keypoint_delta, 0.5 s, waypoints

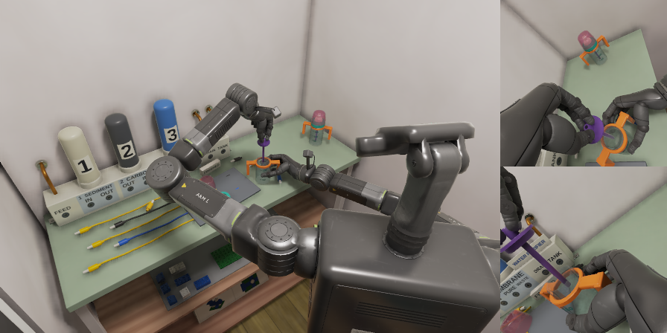R 41 786 912, -95 30 -1, -1 0 100, 50, tips 15 11 124, 22 77 125, 5 77 125, -12 76 121, -28 73 109. L 36 648 910, 0 100 0, -51 0 -86, 4, tips 15 -37 125, 24 -56 126, 7 -57 125, -10 -41 60, -21 -41 54. Base. Camera 1703, -1 65 76, 100 1 0

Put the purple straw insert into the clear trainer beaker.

R500500500501501515501501485t500525496i499489498m500491498r500496499l500500500 L500559500503499503498499495t501493497i499504499m500502499r500500500l500500500 B500500500
